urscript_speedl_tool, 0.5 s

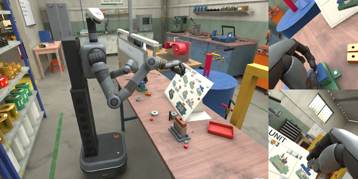R 301 368 967, 64 77 -3, 77 -64 -3, 0, tips 16 41 123, 24 52 125, 6 50 124, -13 41 61. L 61 596 1319, 1 100 0, -96 1 -30, 1, tips 17 -32 108, 25 -55 109, 6 -45 65, -13 -42 58. Base. Camera 1485, -1 44 90, 100 3 0

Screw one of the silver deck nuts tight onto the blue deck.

speedl(in_tool([0.000, 0.000, 0.000, 0.00, 0.00, 0.00]), a=5) # right
rq_move(255) # right
set_thumb([0.000, 0.000, 0.000]) # right
set_index([0.000, 0.000, 0.000]) # right
set_middle([0.000, 0.000, 0.000]) # right
set_ring([0.000, 0.000, 0.000]) # right
speedl(in_tool([0.003, -0.002, 0.000, 0.00, 0.01, 1.01]), a=5) # left
rq_move(255) # left
set_thumb([0.000, -0.004, -0.002]) # left
set_index([0.000, 0.004, -0.002]) # left
set_middle([0.000, 0.000, -0.002]) # left
set_ring([0.000, -0.004, -0.004]) # left
set_base([0.000, 0.000, 0.000])
